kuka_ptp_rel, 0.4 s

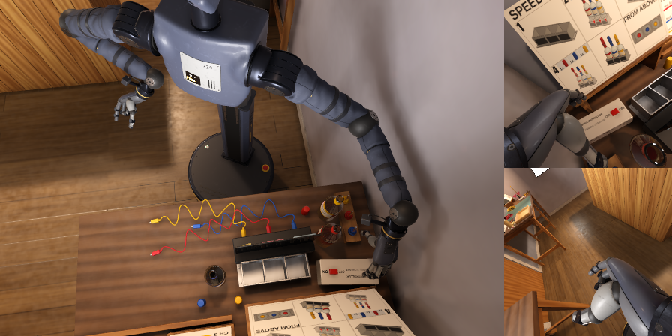R joints -15 67 -73 139 -37 -102 -145, 219 -332 165, 82 3 -57, -20 -92 -35, 53, tips 15 0 124, 15 93 125, 6 43 74, -10 40 66, -22 39 59. L joints -19 56 40 80 70 -69 -7, 388 656 238, -1 -21 -98, -93 -35 8, 96, tips 15 18 120, 21 -111 121, 4 -112 122, -13 -113 118, -28 -110 99. Torso joints 923. Base. Camera 639 341 1350, -33 -11 -94, -36 93 2

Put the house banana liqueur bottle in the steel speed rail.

R: PTP_REL {A1 -0.03, A2 -0.04, A3 -0.04, A4 0.01, A5 -0.09, A6 -0.06, A7 0.00}
R: GRIP(52.8)
L: PTP_REL {A1 5.43, A2 -1.42, A3 -7.37, A4 -7.14, A5 -0.53, A6 5.25, A7 -4.14}
